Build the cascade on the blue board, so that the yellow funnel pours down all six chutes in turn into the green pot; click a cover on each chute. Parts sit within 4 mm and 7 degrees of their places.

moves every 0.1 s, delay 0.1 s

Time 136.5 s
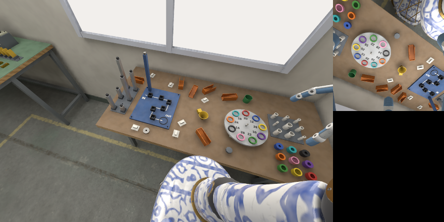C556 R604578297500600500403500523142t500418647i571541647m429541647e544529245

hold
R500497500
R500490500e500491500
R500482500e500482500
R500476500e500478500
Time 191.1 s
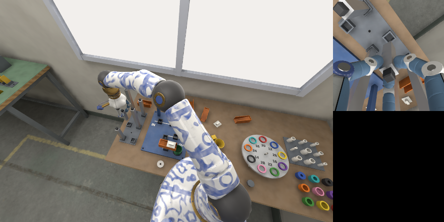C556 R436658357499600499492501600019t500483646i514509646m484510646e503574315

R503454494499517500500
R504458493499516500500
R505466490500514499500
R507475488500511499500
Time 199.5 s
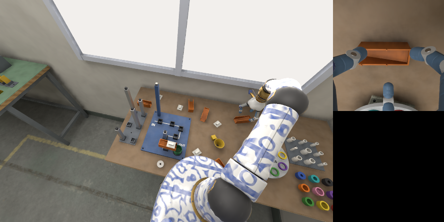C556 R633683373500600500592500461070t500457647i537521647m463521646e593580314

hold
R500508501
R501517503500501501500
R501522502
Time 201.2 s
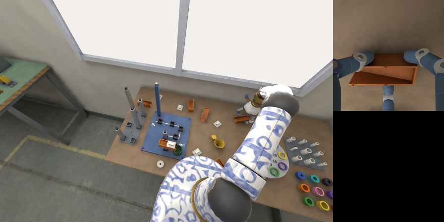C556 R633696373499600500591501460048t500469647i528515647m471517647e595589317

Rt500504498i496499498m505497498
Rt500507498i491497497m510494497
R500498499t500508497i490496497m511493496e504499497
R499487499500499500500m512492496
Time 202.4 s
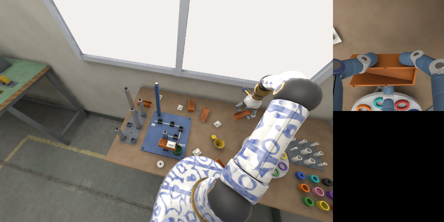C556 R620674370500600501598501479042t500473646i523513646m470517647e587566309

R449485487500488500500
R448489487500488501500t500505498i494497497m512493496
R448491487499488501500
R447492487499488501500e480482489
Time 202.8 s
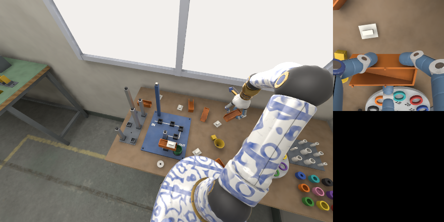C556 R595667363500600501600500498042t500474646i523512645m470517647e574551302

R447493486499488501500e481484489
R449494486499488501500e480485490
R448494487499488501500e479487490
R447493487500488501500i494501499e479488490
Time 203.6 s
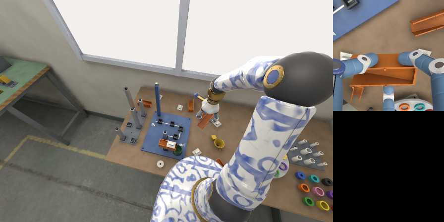C556 R550661350500600500594500535041t500474645i523511645m471517647e555539293

R448493486500488501500
R448493486499488501500t500504499i493501498m511491496
R448494487499488500500
R448495487500488500500
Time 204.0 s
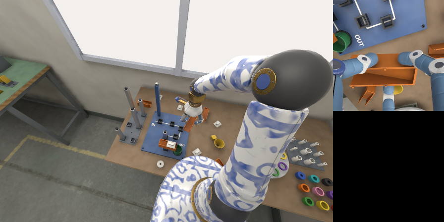C556 R530658344500600500587500549041t500474645i522511645m471517647e549537291

R448496486500488501500
R452498487499489501500
R458501489499491501500
R466506492500492501500
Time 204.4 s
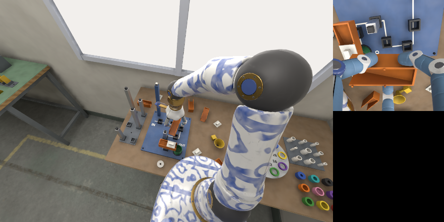C556 R508657338500600499577500564041t500474646i522511645m470516647e541537291

R475510494500493501500
R485514496500496500500i494502499
R493515498500498500500
R498510499i495498498m512494496
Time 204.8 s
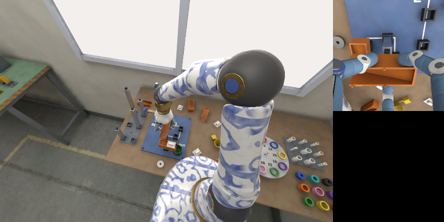C556 R496662335500600499570500571041t500474646i522511645m470516647e535541296

R501503500500499501500
hold
hold
R499501500500501498500i494501498
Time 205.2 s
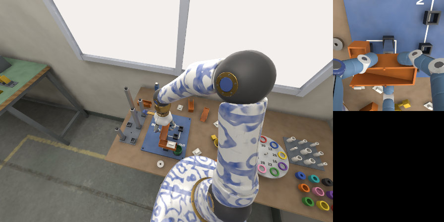C556 R496664335500600499569501572041t500474646i522510645m471517647e535541296

R499503500500502496500
R499504500
R499505500
R500505500
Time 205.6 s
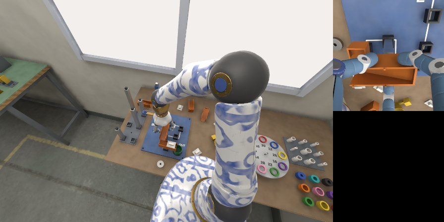C556 R496665335503600499570499571041t500474645i522510644m471517647e533542298

R500505500i494501499m511492496
R500505500
R500506500
R500507500e501504506
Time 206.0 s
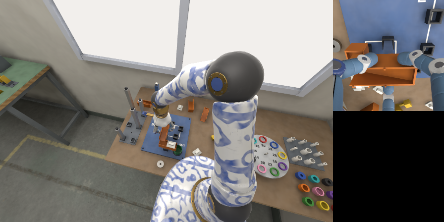C556 R496668335503600499570499571041t500474646i522510645m471517647e532543299

R500506500
hold
hold
Rt500504499i495501499m508494498
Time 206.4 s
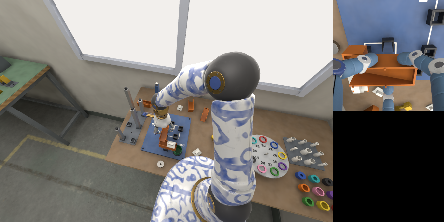C556 R495670335503600499570499571041t500474646i522510645m471517647e532544301

Rt500501500i498500500m503498500
R501499500t500499500i501500500m499500500
R500497500t500498500i501501500m499500500
R500488499t500498500i502501500m499501500
R501479500t500497500i502502500m499501499
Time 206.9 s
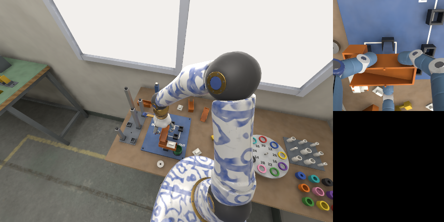C556 R496668335503600499570499571044t500472646i523511645m468518647e533544300

R504476501500494500500t500493500i506505500m496503499
R507479503499488500500t500489500i510508501m493504499
R513487507499485500500t500491501i509507501m496503500
R519495510500483501500i506505501m499501500
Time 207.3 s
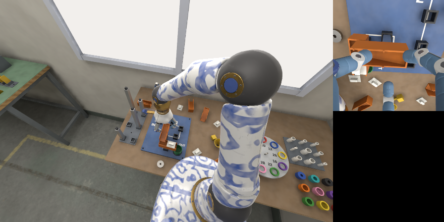C556 R499659337503600499559499581063t500462646i532518646m463521646e538540295

R522501511500482501500t500498500m501499500
R522504512499482500500t500499500
R519506515499482500500t500499500i501501500
R517507518500482500500m501500500
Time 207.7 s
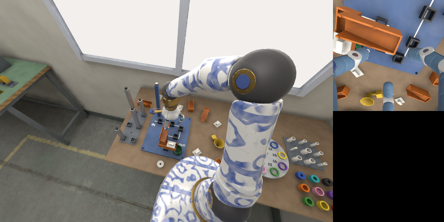C556 R508660342502600499535500594066t500460647i535520646m464520647e544541297

R515508519500481500500
R513508521500481500500
R512508522500482500500
R510508522500482500500
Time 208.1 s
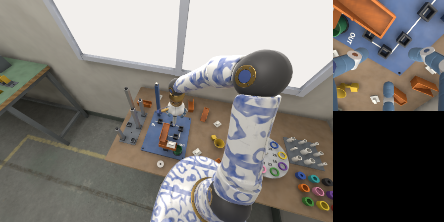C556 R513663350501600499511501599066t500459647i535520646m464521647e547544302

R509508522500482500500e513515517
R508508523500481500500
R508508524501481501500
R507508523501482501500
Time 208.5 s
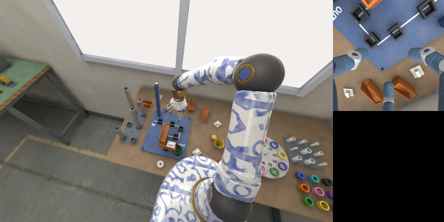C556 R516667360501600499482501598066t500459647i535520646m464521647e553551310

R506507523500482500500
R506507523500482500500
R506508524500482500500
R506508524501482500500
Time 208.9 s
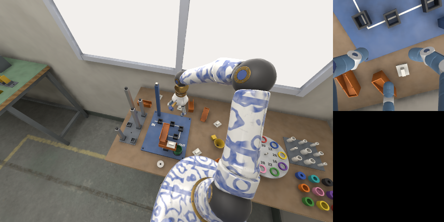C556 R519671372500600499453501588066t500459647i535520646m464521647e557561318

R506509524501483500500
R506510526501486500500
R507513532500492500500
R508517538500497500500
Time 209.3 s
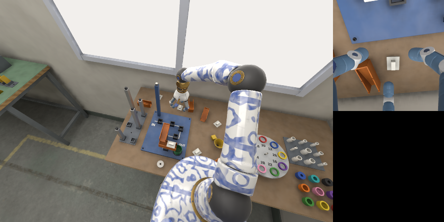C556 R522675384500600499436501577066t500459647i535520646m464521647e559571325

R508520537
R508521532
R505521522
R503519513
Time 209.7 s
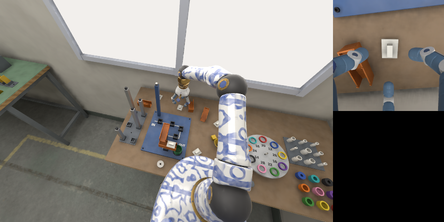C556 R525683397500600499436501576066t500459647i535520646m464521647e557583331

R501510506
hold
hold
hold
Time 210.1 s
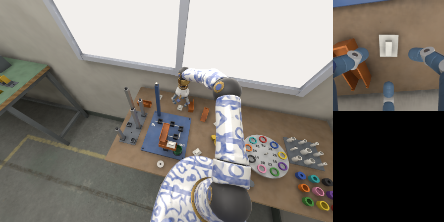C556 R525687399500600499436500577066t500459647i535520646m464521647e555588333

hold
R500508498t500503500i498499500m502499500e504505501
R500516497t500508500i493496500m507496500
R500519498500501501500t500512500i490494500m510494500
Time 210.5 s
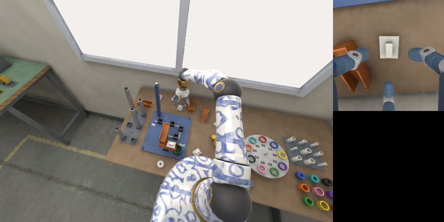C556 R525689399500600499436500577063t500461647i534520646m465520647e556589333

R500517499t500512500i490494500m510494500
R500513500t500512500i490494500m510494500
R500511500t500502499i498499499m502499499
Rt500505498i494496498m507496498
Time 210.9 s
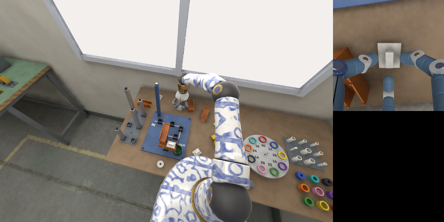C556 R525697399499600499437500577035t500476646i522513646m477513646e556594335

R500501500t500503500i497498500m504498500
Rt500503501i498499501m503498501
Ri498499501m502499501
Rt500502499i497498499m504498499
Rt500504500i497498500m504498500
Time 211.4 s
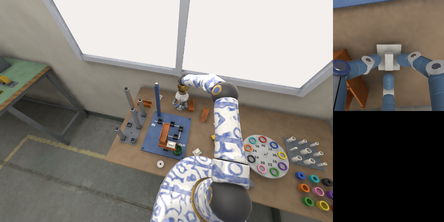C556 R525697399499600499437500577028t500479647i520511646m481511647e556595335

Rt500509500i493496500m507496500
Rt500500501i499500500m501499500
Rt500504498i494496497m506496497
Rt500504500i497498500m503498500
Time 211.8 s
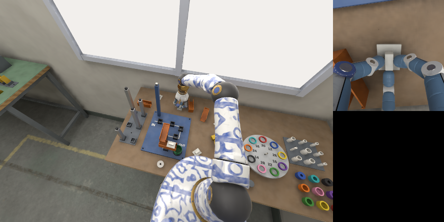C556 R525697399499600500437500577016t500485647i515508646m486508646e556594335

Rt500504500i498499501
Rt500499500i501500500m499500500
Rt500502498i496497497m504497497
Rt500504497i494496496m506496496
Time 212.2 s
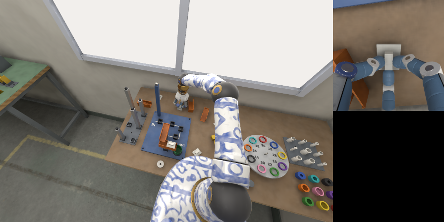C556 R525697399499600500437500577014t500485647i513508646m488507646e556594335

R500498500m506497497
R499489498t500505498i494497498
R498479496500499500500
R495471489i494497497
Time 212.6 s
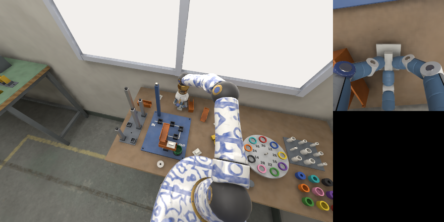C556 R525694398499600500436500577011t500486646i512507645m489506645e556591333

R492468481500499500500i494496497m506497497
R489466473500498500500
R487465468
R486465466499498500500
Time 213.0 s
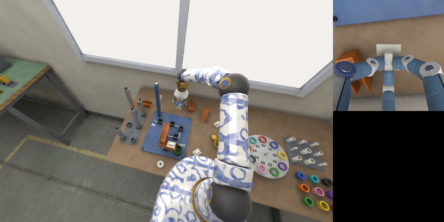C556 R522682391499600500435499576011t500486646i512507645m489506645e557579329

R484466464499498500500e502466479
R484468463499498500500
R484471462
R482473460499498500500
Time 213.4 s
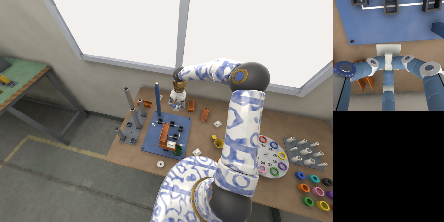C556 R516667375500600501433499574011t500486646i512507645m489506645e558562319

R482475459
R481478457498498500500
R480482456
R480487456499498501500
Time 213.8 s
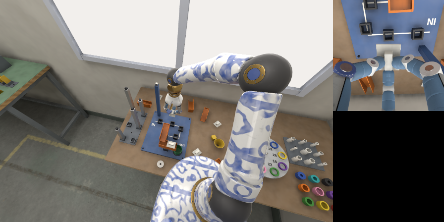C556 R508657357500600500431500572011t500486646i512507645m489506645e555549308

R481491456499498501500e494483477
R482495460e494488483
R484500465499499500500
R488506473499498500500
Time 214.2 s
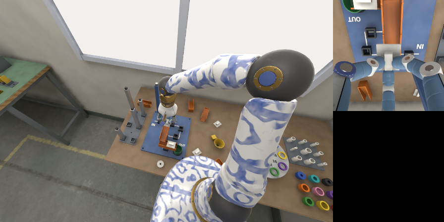C556 R500653337500600500429500570011t500486646i512507645m489506645e550540296

R492511481
R495514490
R498515496
R499510498i494496497m505498498
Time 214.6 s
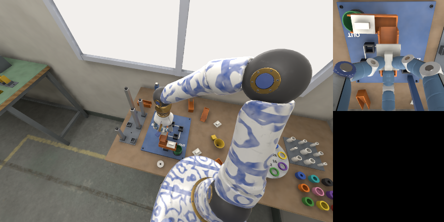C556 R497658329500600499428501569011t500486646i512507645m489506645e548541298

hold
R500500500
hold
hold
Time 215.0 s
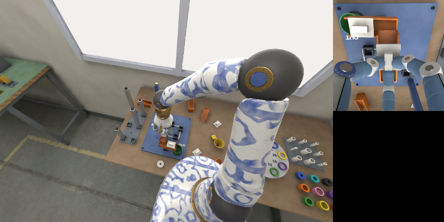C556 R497660329500600499428501569011t500486646i512507645m489506645e548542298

R500501500
R501503499499500501500
R501504499
R501505500
R500505500
